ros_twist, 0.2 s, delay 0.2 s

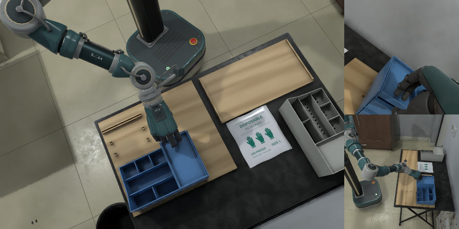R 553 -449 122, 25 -13 -96, 87 -41 28, 18, tips 14 31 125, 24 64 126, 6 64 125, -10 41 63, -22 40 57. Base. Camera 750 -540 1004, -27 15 -95, 74 67 -10

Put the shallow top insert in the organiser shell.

twist: {linear: {x: -0.060, y: 0.047, z: 0.113}, angular: {x: 0.00, y: -0.02, z: 0.00}}
gripper: {position: 0.019}
thumb: {thumb_x: 0.000, thumb_y: -0.005, thumb_z: 0.000}
index: {index_x: -0.002, index_y: 0.005, index_z: 0.000}
middle: {middle_x: 0.003, middle_y: 0.005, middle_z: 0.003}
ring: {ring_x: 0.000, ring_y: 0.000, ring_z: 0.000}
little: {little_x: 0.000, little_y: 0.000, little_z: 0.000}
cmd_vel: {linear: {x: 0.000, y: 0.000}, angular: {z: 0.00}}
